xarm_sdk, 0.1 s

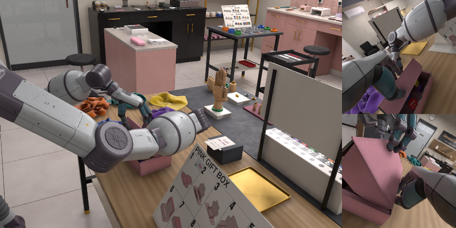R 709 -40 37, -13 17 -98, -8 98 18, 9, tips 22 43 153, 30 73 155, 6 73 155. L 587 -5 162, 12 -15 -98, -85 49 -18, 46, tips 23 -26 153, 30 -92 154, 6 -93 154. Base. Camera 165 -1106 794, 42 79 -44, 89 -46 3
right.set_servo_cartesian([708.9, -40.3, 37.4, 169.4, -6.3, -173.9])
right.set_gripper_position(67)
right.move_thumb(21.6, 43.2, 153.5)
right.move_index(30.3, 73.4, 154.6)
right.move_middle(6.2, 72.6, 154.7)
left.set_servo_cartesian([587.2, -4.5, 162.1, -169.7, -4.1, -120.9])
left.set_gripper_position(331)
left.move_thumb(23.0, -25.7, 153.2)
left.move_index(29.7, -91.9, 154.3)
left.move_middle(6.1, -93.1, 153.9)
base.move(0.0, 0.0, 0.0)

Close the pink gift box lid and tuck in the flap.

right.set_servo_cartesian([709.8, -40.4, 36.6, 169.4, -6.3, -173.9])
right.set_gripper_position(68)
right.move_thumb(21.7, 42.9, 153.6)
right.move_index(29.3, 73.4, 154.6)
right.move_middle(6.2, 72.8, 154.8)
left.set_servo_cartesian([586.8, -4.3, 148.6, -163.0, 1.2, -123.0])
left.set_gripper_position(283)
left.move_thumb(21.9, -30.0, 152.9)
left.move_index(29.7, -89.3, 154.3)
left.move_middle(6.1, -90.4, 153.8)
base.move(-0.1, 0.0, 0.0)
